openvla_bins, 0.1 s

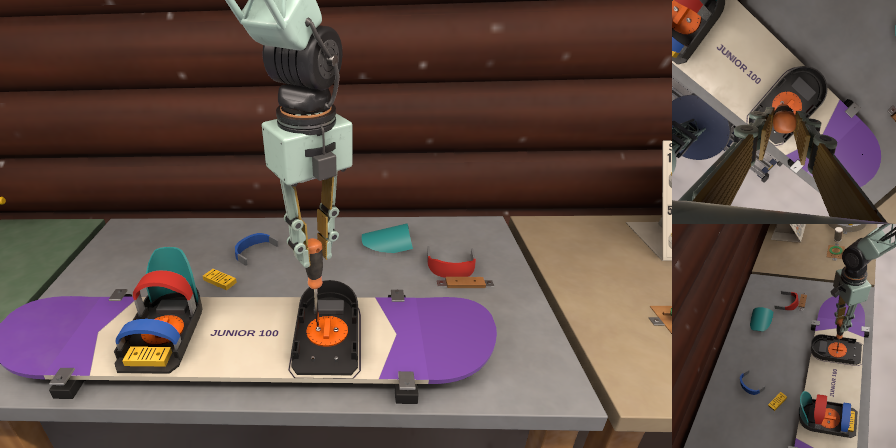R -41 44 853, 2 83 56, 85 -30 43, 32. Camera 717, -3 -86 -51

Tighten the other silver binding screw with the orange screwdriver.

129 127 128 127 103 113 25
